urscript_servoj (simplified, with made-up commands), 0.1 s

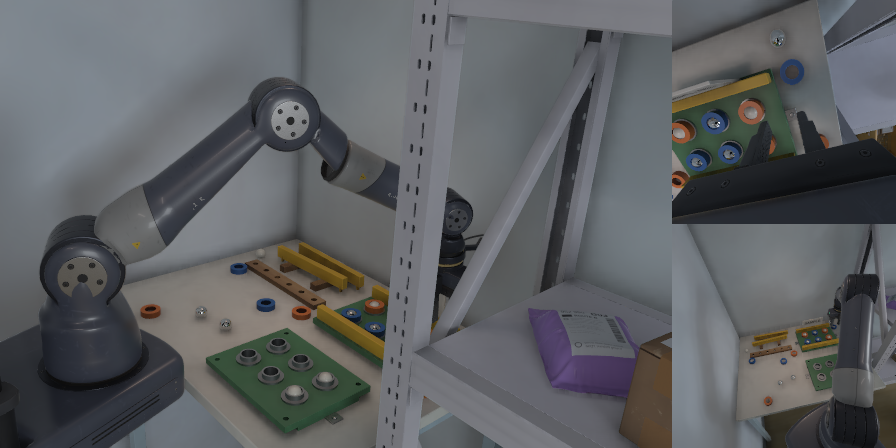R joints 42 58 57 3 59 -25, 519 -399 891, 10 -3 -99, -31 -95 0, 37. Torso joints 515. Base. Camera -501 -753 1481, 81 47 -36, 52 -85 5
servoj([0.7322, 1.0206, 0.9947, 0.0519, 1.0263, -0.4433])
rq_move(169)
set_torso([0.515])
set_base([0.000, 0.000, 0.0000])

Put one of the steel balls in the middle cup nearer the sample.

servoj([0.7156, 1.1584, 0.7240, 0.0575, 1.1335, -0.4233])
set_base([0.000, 0.000, -0.0001])
